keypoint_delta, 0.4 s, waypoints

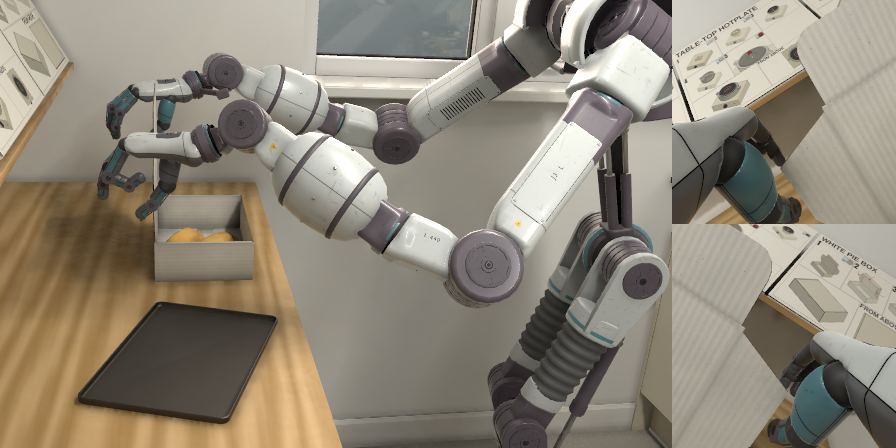R -423 460 1733, -44 88 -17, -83 -47 -28, 43, tips 22 26 153, 30 90 155, 6 90 154. L -332 457 1305, -46 89 -1, 88 46 7, 31, tips 21 -23 153, 22 -93 155, 8 -54 92. Base. Camera 1507, 2 34 94, 100 -6 0

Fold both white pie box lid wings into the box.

R511499489503503502495498501t500499500i500501500m500500500 L502500512493496497508504500t500492499i501508499m500500499 B500500500
